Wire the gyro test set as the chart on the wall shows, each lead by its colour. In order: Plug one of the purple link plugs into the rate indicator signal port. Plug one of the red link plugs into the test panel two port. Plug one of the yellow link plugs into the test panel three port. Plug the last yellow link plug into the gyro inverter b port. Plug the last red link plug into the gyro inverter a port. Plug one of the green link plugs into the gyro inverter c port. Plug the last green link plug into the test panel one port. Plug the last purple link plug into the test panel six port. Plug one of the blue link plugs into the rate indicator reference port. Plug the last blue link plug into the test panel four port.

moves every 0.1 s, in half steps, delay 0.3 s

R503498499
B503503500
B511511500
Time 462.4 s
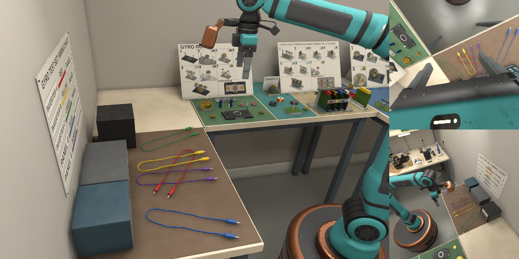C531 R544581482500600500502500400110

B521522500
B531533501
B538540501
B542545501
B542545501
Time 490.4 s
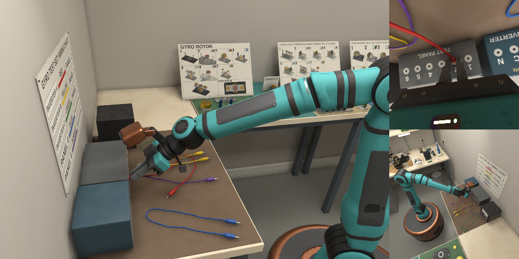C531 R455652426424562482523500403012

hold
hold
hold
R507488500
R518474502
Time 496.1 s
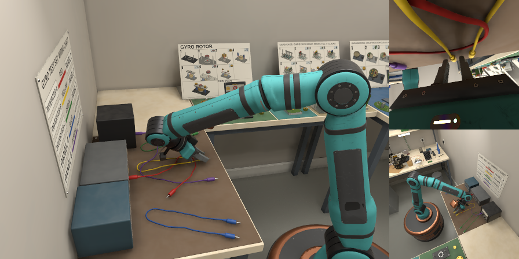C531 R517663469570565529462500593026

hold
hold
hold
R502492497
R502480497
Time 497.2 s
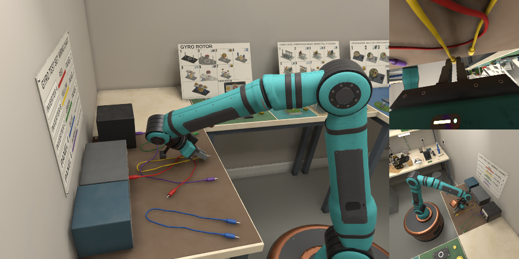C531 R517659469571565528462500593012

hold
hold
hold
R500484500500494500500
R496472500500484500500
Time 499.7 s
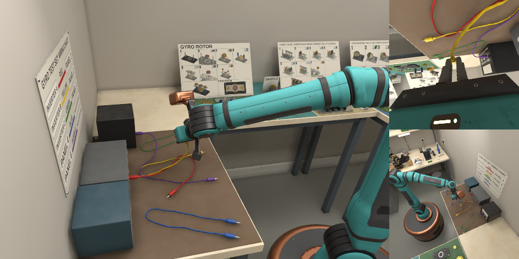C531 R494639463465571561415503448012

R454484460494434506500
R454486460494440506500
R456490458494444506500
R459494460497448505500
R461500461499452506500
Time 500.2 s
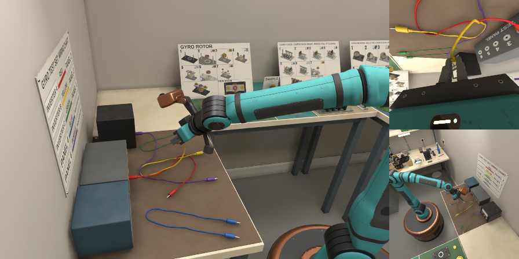C531 R485637455441573536448500415012

R462502462499454509500
R464506463499456509500
R467508465501456510500
R467510465501458510500
R467512465503458511500
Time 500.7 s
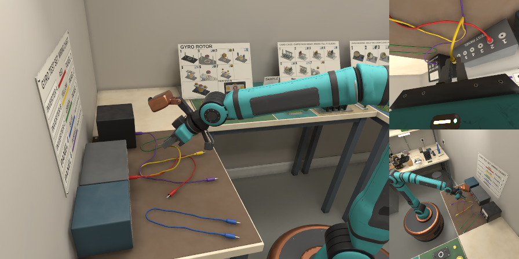C531 R478637449432571517474498403012

R467516463503456511500
R465520462501456513500
R458530462501456513500
R452540463500462512500
R448550470501472510500
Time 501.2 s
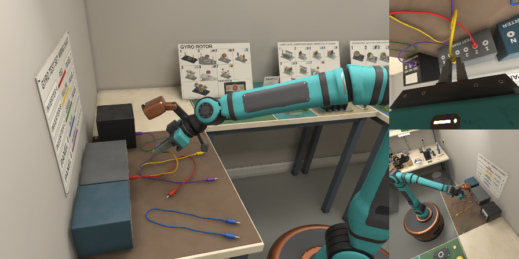C531 R472639442425567498502499400012

R451554476
R460548484
R473538490
hold
R495510497
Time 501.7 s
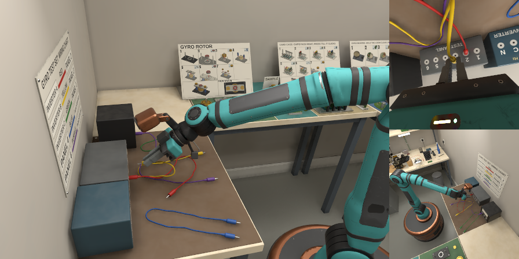C531 R463648436423562483522500402012

hold
hold
hold
hold
R494496499500498500500
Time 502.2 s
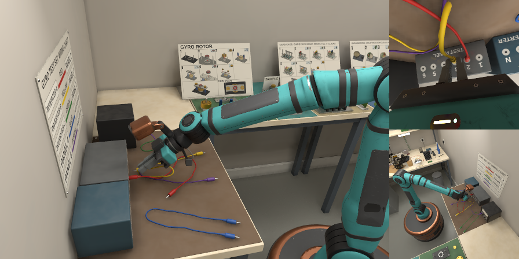C531 R460652435423562482523500403012

R487496499
R485496498
R488498497
R488498497
R484498495
R481498493
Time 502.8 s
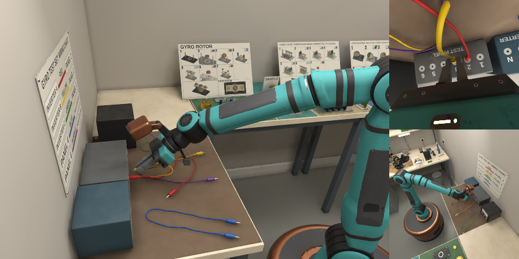C531 R458652435424562482523500403012

R479496492
R478496493
R476498492
hold
R484498495
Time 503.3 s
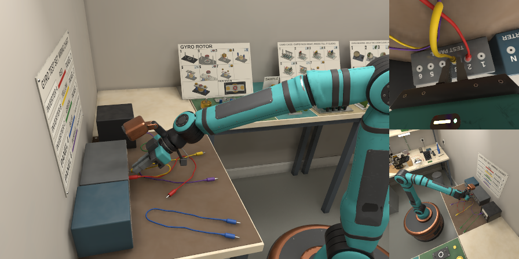C531 R455652435424562482523500403012

hold
hold
hold
hold
hold
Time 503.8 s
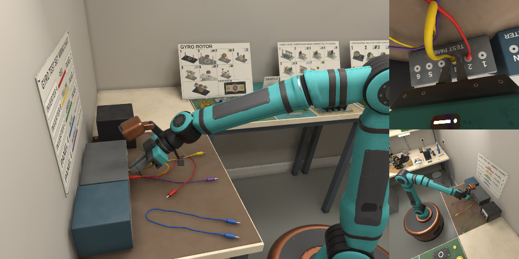C531 R453652434424562482523500403012

R497496498
R503496499
hold
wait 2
R501496498499500502511
hold
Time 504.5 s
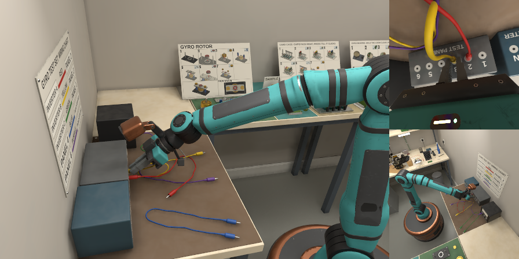C531 R453652434424562482523500403012

hold
R503498499
R506496499
R513482501
R526468504501500498500
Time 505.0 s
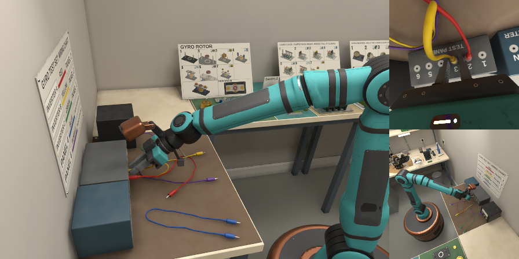C531 R453652434423562481523500403023

R541452509501500494500
R552446511502502485500
R549458512504506474500
R545476512506510461500
R541496514507514448500
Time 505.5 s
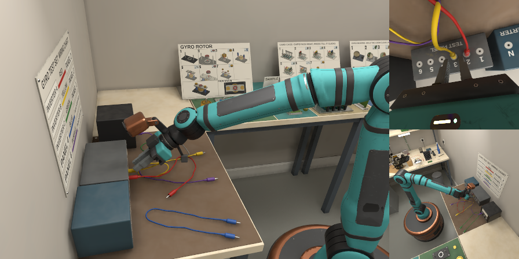C531 R459646436426565482523499403023

R540510516508518434500
R544516520509524425500
R546518524508530420500
R546516524502542421500
R544514520498554428500
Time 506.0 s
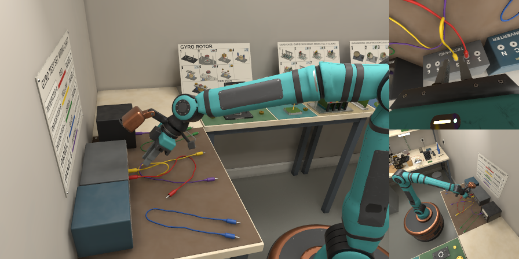C531 R466646438449585489515496401023

R540510516492568441500
R536508513491578454503
R529504511490584468500
R522502509492588479500
R518500509492590486500
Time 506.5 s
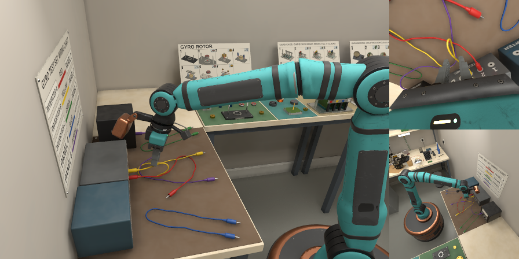C531 R474649442488599497478495403026

R516498508494592491500
R514498508494592494500
R512496507494592494500
R511496505491592492500
R511494505488592493500
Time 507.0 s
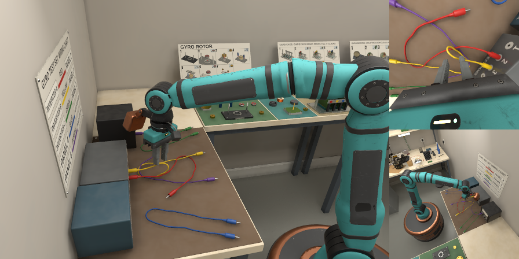C531 R477649444496600496427495432026

R510494504485592493500
R507492504483590494500
R507490504480590497500
R504488505478590498500
R502488504476588501500
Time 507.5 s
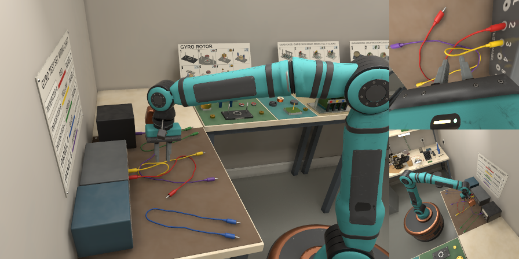C531 R479649445497599490401495486026

R501486503475588506500
R498486503473588509500
R498486503474588512500
R496488507474588515500
R493490507477588518500
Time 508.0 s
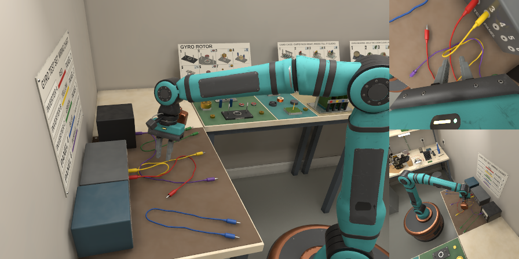C531 R479647446486597479410497544026

R492492509480586521500
R489496510483584523500
R489502510486574522500
R489510507490564520500
R488516504492546516500
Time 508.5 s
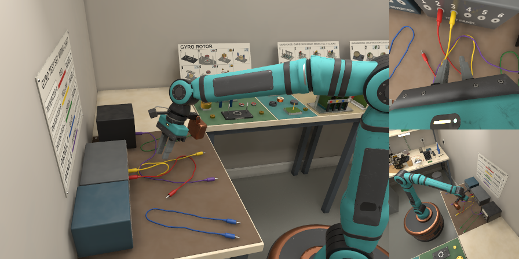C531 R477646448461590481453499588026

R487520501495530511500
R490516501499516506500
hold
hold
hold
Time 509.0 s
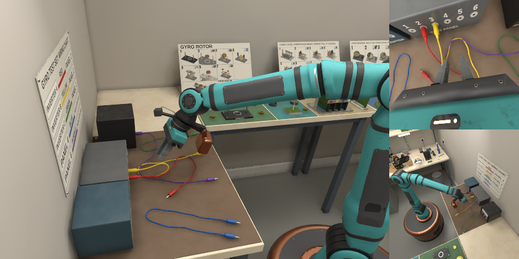C531 R474649448449585488477500597026

hold
R510500504503496492500
R521502511504492482500
R542504527509486463500
R562506541515480446500
R583506559522478431500
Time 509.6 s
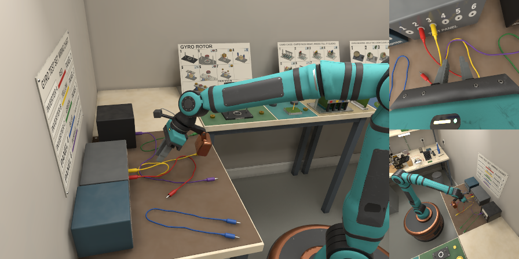C531 R475650449452587489477499597026

R597504575526480422500
R601500580529484417500
R598496578533490414500
R590490571535494414500
R583488564536496412500
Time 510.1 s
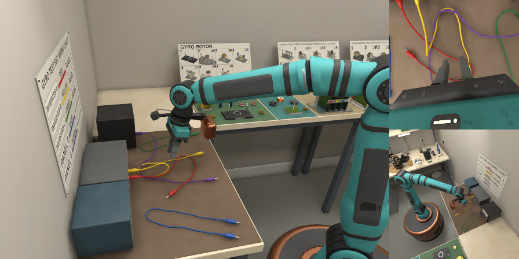C531 R491651461497600499464500593026

R574486558535498414500
R569490552536498416500
R558500546533500424500
R550510536529500435500
R535520524520500453500
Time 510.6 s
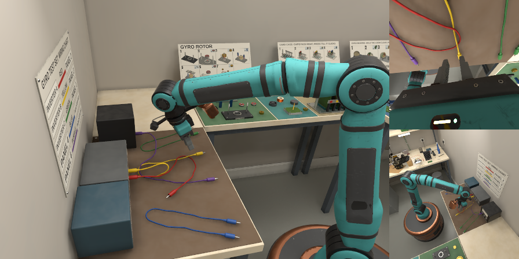C531 R505650473548585520461500592026

R522526514512500470500
R513520506
hold
hold
hold
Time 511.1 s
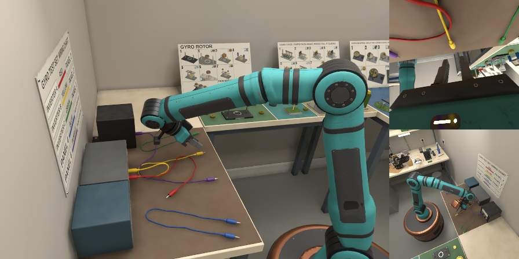C531 R510654477568568529461500592026

hold
R506522501500496504500
R508542505497494508500
R510552506
R507546504
R503532499
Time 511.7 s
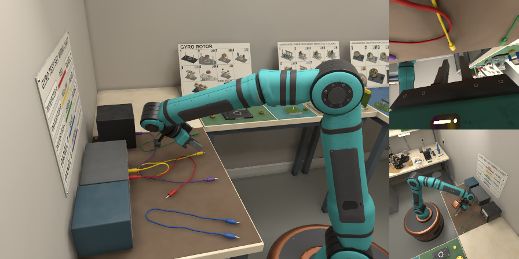C531 R511656477568567529461500592026

R501520498
hold
hold
hold
R503498499500500500474
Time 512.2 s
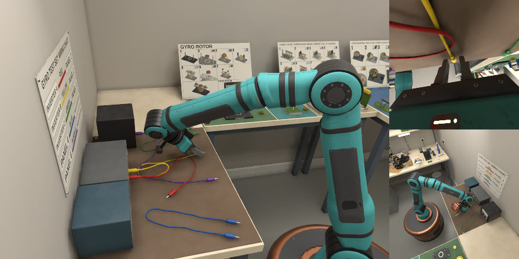C531 R512663478566569530459500591026

hold
hold
hold
R502492497
R502480497
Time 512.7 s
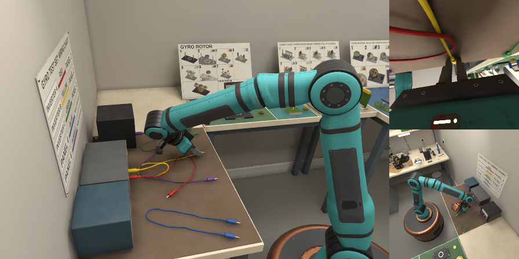C531 R512664478566569530459500591011

R502462497
R501444498
R501442498
hold
R503476499
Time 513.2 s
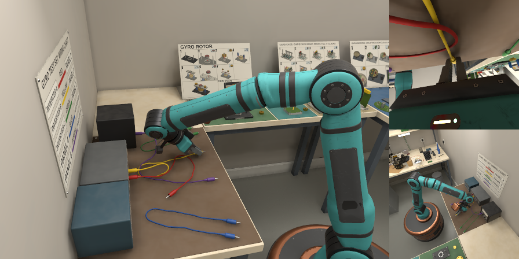C531 R512661478566569530459500591011

hold
hold
hold
R499484494500494500500
R496472491500484500500
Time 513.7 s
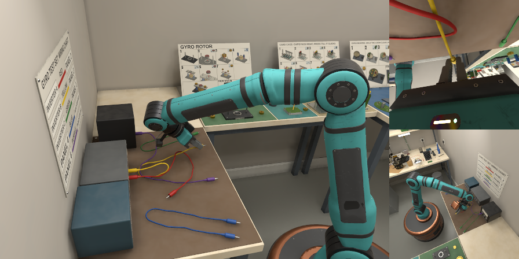C531 R512655478566569530459500591011

R491462480499466502500
R486458473499448502500
R482462465499432502500
R478466460499424502500
R474474458499420502500
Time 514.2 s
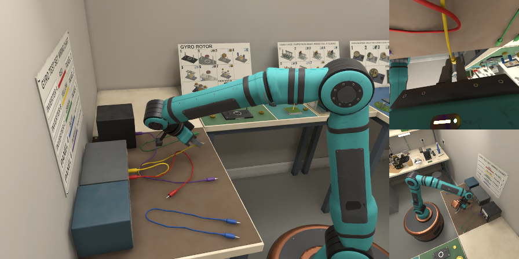C531 R511651476561570538447501585011

R473478457498418503500
R472480454498418503500
R473482452498416503500
R471484449497416501500
R470484446497416501500
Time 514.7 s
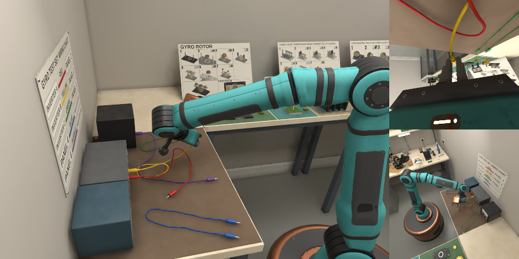C531 R505646468532571563410501544011

R470486443497418501500
R469484440496418502500
R469486436496418502500
R470486431496416502500
R470486424497416501500
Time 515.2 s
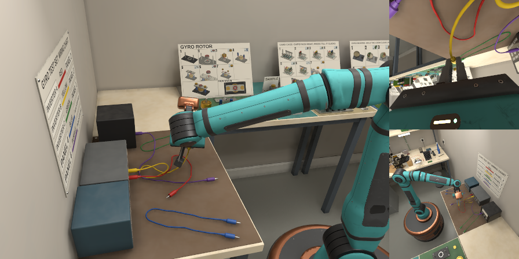C531 R499643458495572569400502491011

R468486419497416501500
R467486409496416502500
R467484402496416502500
R468486393496416502500
R468488385496418502500
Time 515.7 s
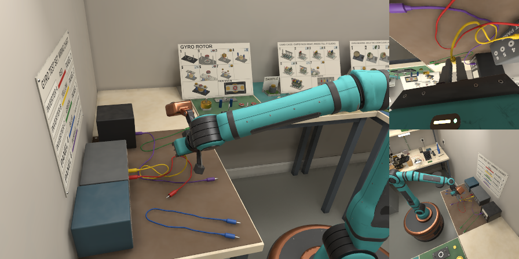C531 R493641443461573556419502441011

R466490377496418502500
R466492373497418505500
R468496374497422505500
R471498373497426508500
R473500377499432509500
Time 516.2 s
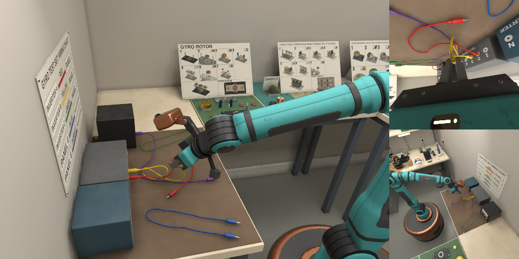C531 R487640421438573528460501408011

R473502381498436511500
R474506387498442511500
R474510394497446508500
R471520406497454508500
R466532419499462506500
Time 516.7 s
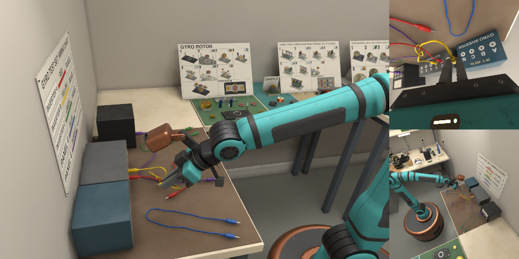C531 R481641399429570499502500400011

R461546442497474505500
R458552462
R463548479
R473536490
R484522495
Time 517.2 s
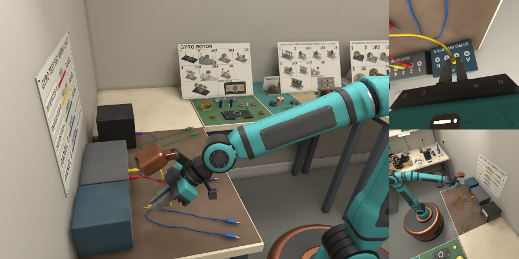C531 R475647386428568484522500402011

hold
hold
hold
hold
hold
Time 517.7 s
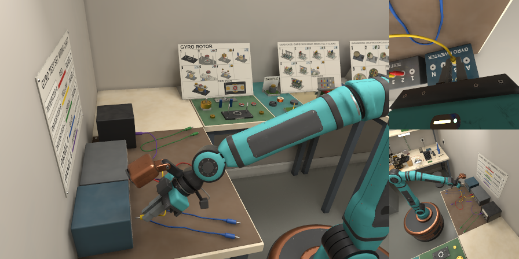C531 R471652385428567483523500403011

hold
R502498501
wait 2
R496498502500498500500
R492498505500496500500
R491498504
R490498501
R489498498
R486498496
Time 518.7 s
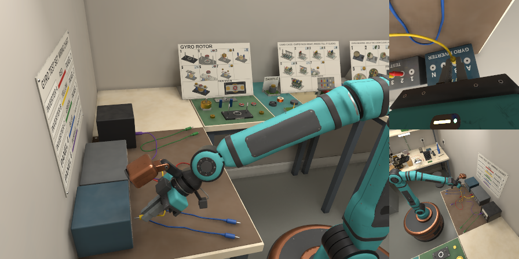C531 R470652386429568482524500403011

R482498496
R480496494
R477496495
R477498495
R482498496
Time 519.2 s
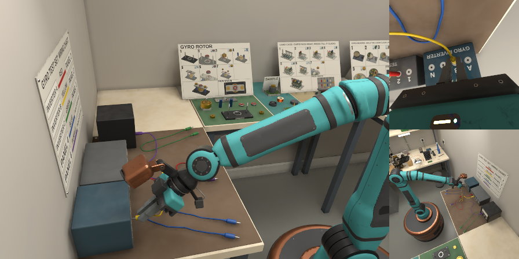C531 R468652385429568481525499403011

R485498498
hold
hold
R500498500
R503498502
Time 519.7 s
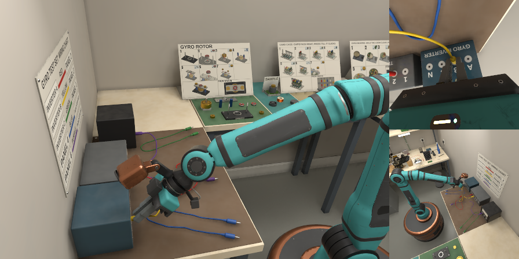C531 R465652384429568481525499403011

hold
hold
hold
R503496502502500501512
hold
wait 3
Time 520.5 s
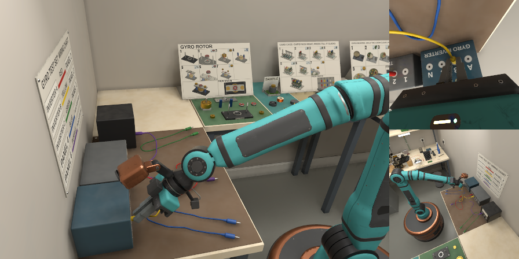C531 R465652384429567481525500403011

hold
R507492500
R517480503
R533460511500498500500
R549438524500496500500
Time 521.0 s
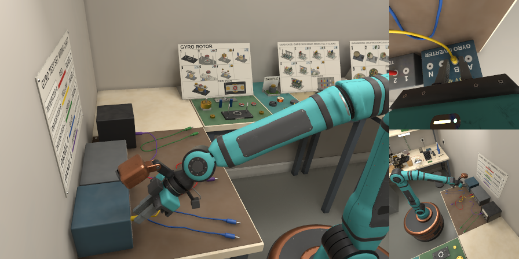C531 R466652385428567482525500403023

R555438540499488497500
R551452553499480497500
R542476569499472497500
R536494582499464497500
R537506592501456498500
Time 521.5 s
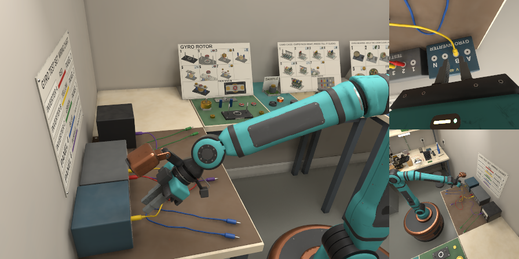C531 R474643391430568477531500405023

R539512600500448500500
R542516599499440502503
R543520593498432503500
R541528582498432503500
R536540567498438503500
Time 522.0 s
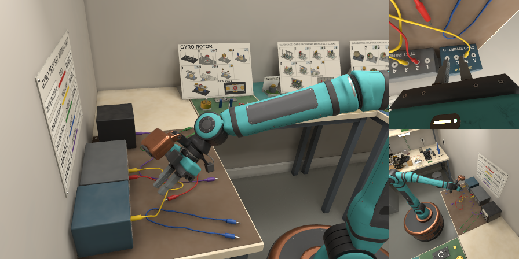C531 R480644406439569460555500416025

R527548548497452501500
R518546528498468499500
R511536512
hold
hold
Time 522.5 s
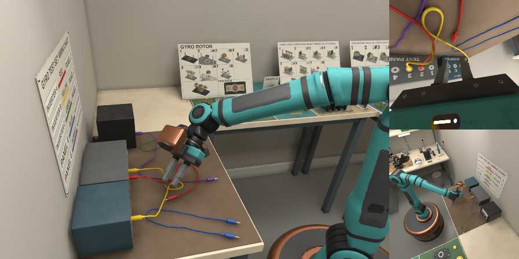C531 R486652419458567439582500443026

R503502499
hold
hold
hold
R506498499500508500493
R510500499500518500500
